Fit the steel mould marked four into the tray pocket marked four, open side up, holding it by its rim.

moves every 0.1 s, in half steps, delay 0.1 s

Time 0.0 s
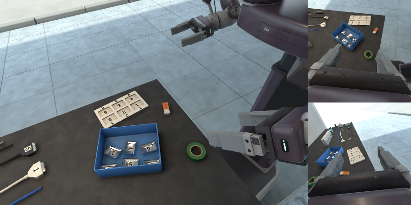C547 R523583411406519471471502596094e570518469 L538575299442563552579525557094e594477285

hold
R492506490503500497500
R477516474508500490500
R462528459515500481500 L500502498
R454536447518498475500
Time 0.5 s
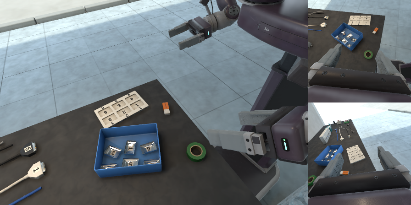C547 R518586406408528472471499596094e552518462 L538575299442563552579525557094e594477286

R456538439523498472500
R458538439525500473500
R459538438524500475500
R457536435526500477500
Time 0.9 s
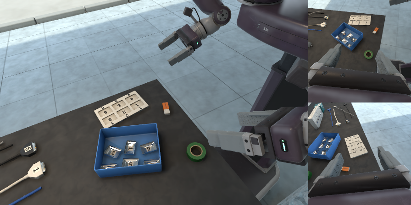C547 R507595393416550477468490594094e515514420 L537575299442563552579525557094e594477286

R457532433526504477460 L502500500
R458530429526506477460
R464528424521510478460
R473528418513512480500
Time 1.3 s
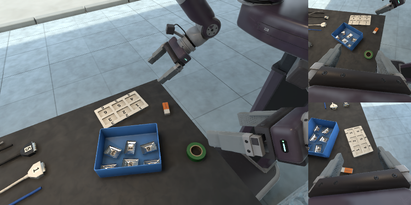C547 R498602377425565489468479592094e515502374 L537575298442563552579525557094e594477286

R484528415504514480500
R493530412498516479460
R498532409494516480460
R502532408492516482464
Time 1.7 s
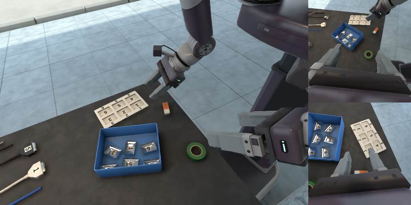C547 R495609357434575497476483596019e529497355 L537575298443563552579525557094e594477286

R503532411490516481500
R503534411488516481500
R504532417487514483500
R505528429489510485500
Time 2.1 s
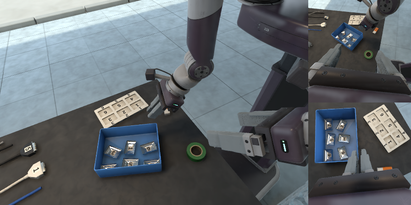C547 R496616337444583498487494599013e535500345 L537575298443563552579525557094e594477286

R504522446490508488500
R502514464493506492500
R500508480495502495500
R501504494
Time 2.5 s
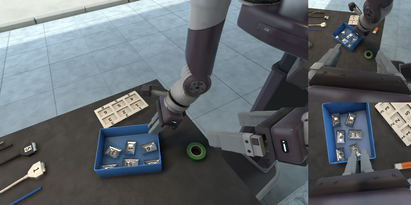C547 R496619327450587496491500600013e536502341 L537575298442563552579525557094e594477286

hold
hold
hold
hold
R492506480502502500500
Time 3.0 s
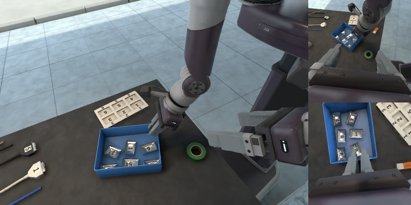C547 R496619327451587495491500600013e536502342 L537575298443563552579525557094e594477286

R482514459502504502500
R477530446500504500500
R474542441500504500500
R477546454
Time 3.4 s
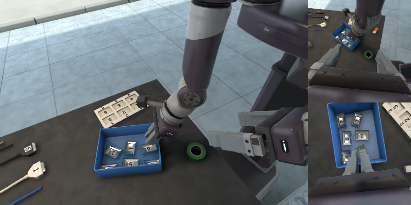C547 R492624318450587497494499600013e536511336 L537575298442563552579525557094e594477286

R484544472
R491536486
R495528495
R498518498
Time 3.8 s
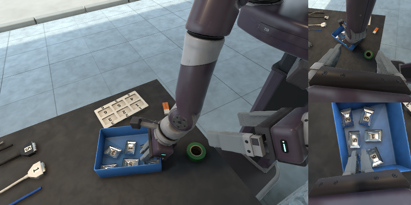C547 R489633312450587498495499600013e536521335 L537575298442563552579525557094e594477286

R498510500
R500506500
R500504500
hold
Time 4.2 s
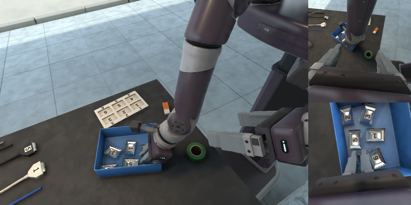C547 R488635311450587498494500600013e536523335 L537575298443563552579525557094e594477286

hold
hold
R502500502500500500487
hold
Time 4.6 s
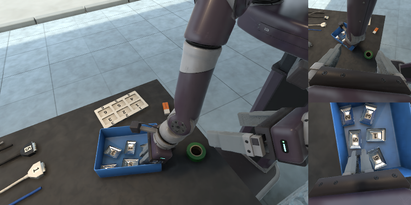C547 R488635312450586498494500600001e536523335 L537575298443563552579525557094e594477286

hold
hold
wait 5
R503500503
hold
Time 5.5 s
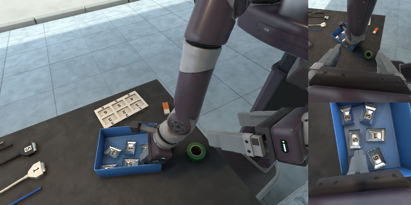C547 R488635312450587498494500600000e536522335 L537575298443563552579525557094e594477286

hold
hold
R497498503
R494494507498500500500
R492484510
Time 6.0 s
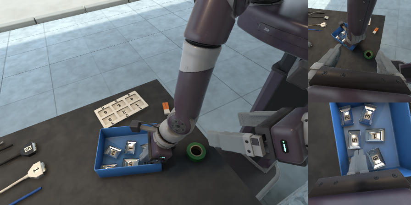C547 R488635312450587497494500600000e535522335 L537575298443563552579525557094e594477286

R489474514
R491464514
R492458517
R492456519
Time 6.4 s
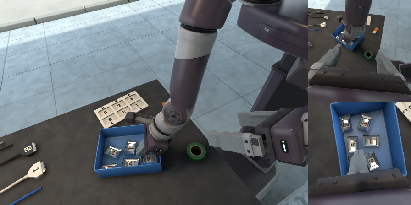C547 R486628315450587497494500600000e534516337 L537575298443563552579525557094e594477286

R492456519
R496460520
R496466518
R497482512
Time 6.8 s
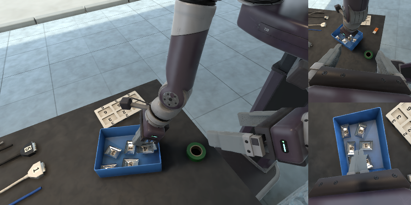C547 R484618319450587497494501600000e532505341 L537575298443563552579525557094e594477286

hold
hold
R502500500
R501500504
R495498523500494500500
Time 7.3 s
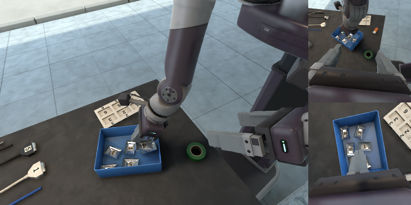C547 R483617320450587497494500600000e532504341 L537575298443563552579525557094e594477286

R488498546500488500500
R479500569500484500500
R475500585500480500500
R477502583498480500500
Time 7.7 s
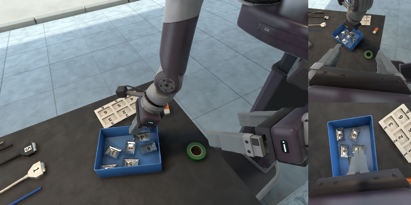C547 R480617331451587492484500599000e526502353 L537575298443563552579525557094e594477286

R479502575498482500500
R484502564500484500500
R490504547500488500500
R492504535500490500500
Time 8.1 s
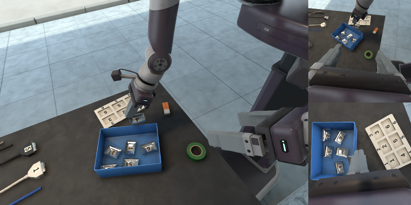C547 R475618347452587486472500596000e523503366 L537575299443563552579525557094e594477286

R492502529500492500500
R493502531500494500500
R491506539502494500500
R494506536500492500500
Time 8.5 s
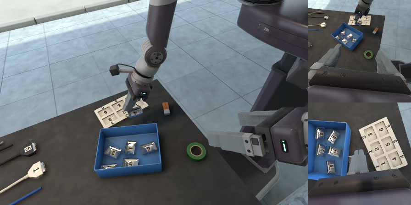C547 R473618354453587484466499594000e528506375 L537575299443563552579525557094e594477286

R496504528498492498500
R496502526496492499500 Le500500500
R496502528494492499500
R492502529492490498500e547544545
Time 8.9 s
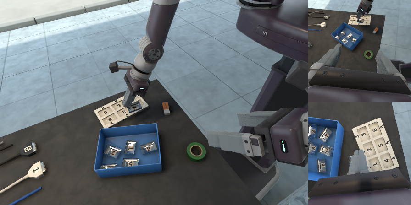C547 R471619361453587485463496593000e533510381 L537575299442563552579525557094e594476286

R493508529491490496500e541544546
R489506539490486498500e544548553
R484512562490480498500
R472524598491470496500
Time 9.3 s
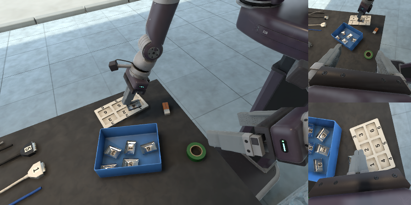C547 R470619363453587486462494592000e527507381 L538575299442563552579525557094e594476285

R477546612487466493500
R491568613485468493500
R508578602483472492500e429564605 Le519512515
R515574579e467570585
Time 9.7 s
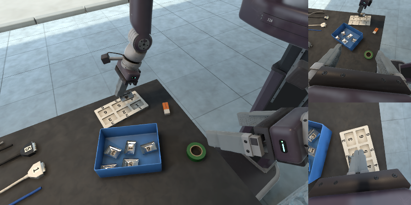C547 R462621377454587482450492586000e505506391 L537575298443563553579524557094e592476284

R508544547e493546550
Re499522522
Re500518518
R487516520490496492500e500518518
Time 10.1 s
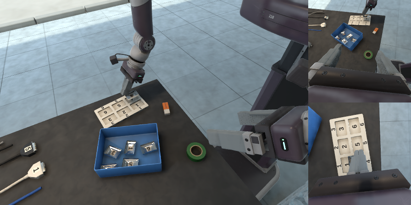C547 R466627382455587478446493584000e504509395 L537575299442563552579525557094e594477286

Re500518518
Re500518518
Re500520518
Re500520518
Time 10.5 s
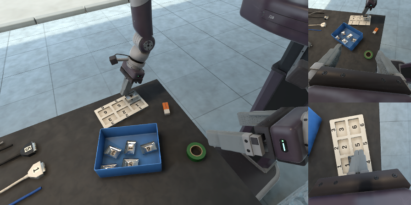C547 R465627382455586478446493584000e504509395 L537575299443563552579525557094e594477286

Re500520518
Re500520518
R501506506502500500500
R498520518503500503500
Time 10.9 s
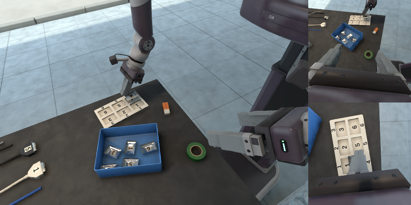C547 R465627383455587478446493584000e504510395 L537575299443563552579525557094e594477286

R498526520505498503500
R499522512
R501516504
hold
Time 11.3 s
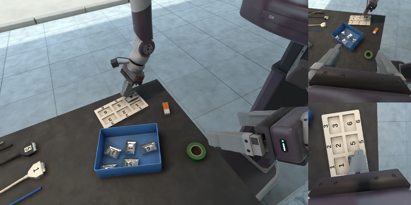C547 R465632386454586480445490583000e504515397 L537575299443563552579525557094e594477286

hold
R502500500
hold
R502502500
R502508500
R500510500
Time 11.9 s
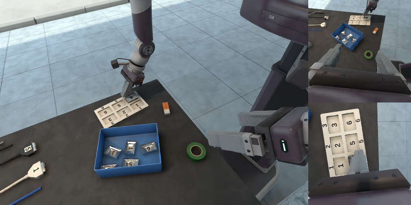C547 R464633386454586480445490583000e504516397 L537575299443563552579525557094e594477286

R500508500
R502506500
R502504500
R502504502
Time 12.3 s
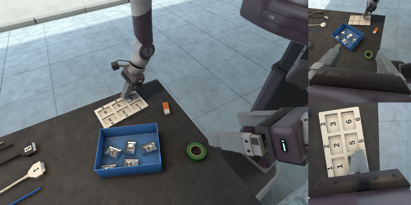C547 R464635386454586480445490583000e504517397 L537575299443563552579525557094e594477286

hold
R502502500
hold
hold
R502500500500500502513
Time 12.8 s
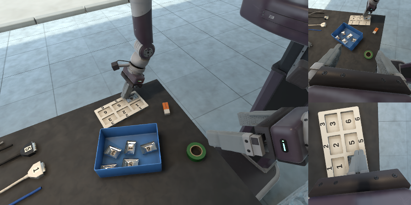C547 R464635386454586480445490583000e504517397 L537575299443563552579525557094e594477286

hold
R502500500500500500500
hold
R500494500
R502484500
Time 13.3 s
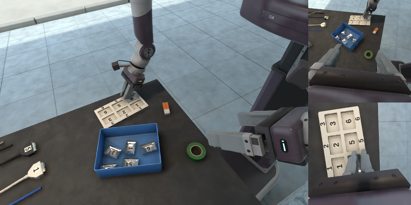C547 R464635386453586480445490583013e504517397 L537575299443563552579525557094e594477286

R506468501
R511450505499500504500
R519438508497500505500
R526436512496500507500
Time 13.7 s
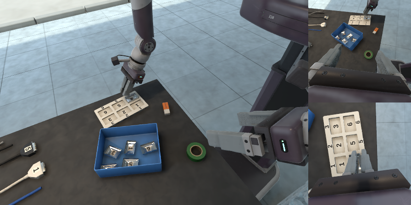C547 R466626386452585480446489583013e504507398 L537575299443563552579525557094e594477286

R532436513496500509540
R538438515495500511540
R539446517494500509540
R534458514494500507540
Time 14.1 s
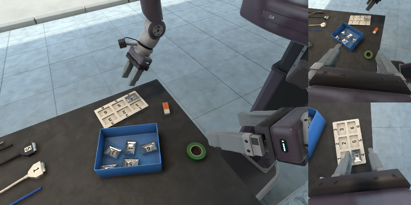C547 R472613389446581478447488584053e506498402 L537575299443563552579525557094e594477285

R525472510497500505523
R511486505
hold
hold
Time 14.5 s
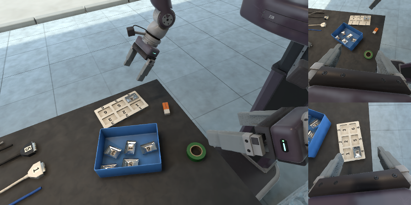C547 R477607391443579476447488584094e507493406 L537575299443563552579525557094e594477285

hold
hold
hold
hold
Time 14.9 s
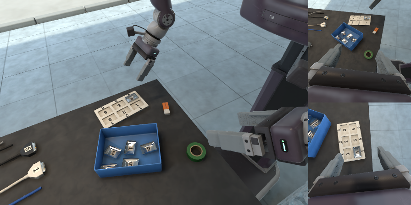C547 R477607391443579475447488584094e507493406 L537575299443563552579525557094e594477286

hold
hold
hold
hold
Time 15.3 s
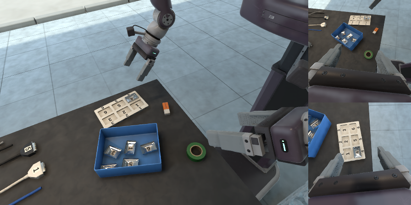C547 R477607391443579475447488584094e507493406 L537575299443563552579525557094e594477286

done
